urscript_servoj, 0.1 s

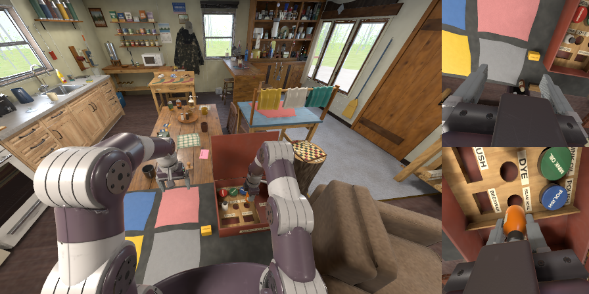R joints 7 53 4 99 1 25 -97, 483 -239 130, 0 1 -100, 100 0 0, 37. L joints -9 16 6 104 0 53 9, 433 131 357, 0 0 -100, 0 -100 0, 94. Torso joints 807. Base. Camera 28 -12 894, 77 -10 -63, -13 -99 0
servoj([0.1218, 0.9187, 0.0655, 1.7226, 0.0135, 0.4312, -1.7007]) # right
rq_move(155) # right
servoj([-0.1525, 0.2870, 0.1075, 1.8212, -0.0002, 0.9260, 0.1525]) # left
rq_move(0) # left
set_torso([0.807])
set_base([0.000, 0.000, 0.0000])

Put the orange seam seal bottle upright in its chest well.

servoj([0.1223, 0.9284, 0.0682, 1.7164, 0.0140, 0.4252, -1.7016]) # right
rq_move(165) # right
set_base([0.000, 0.000, 0.0001])
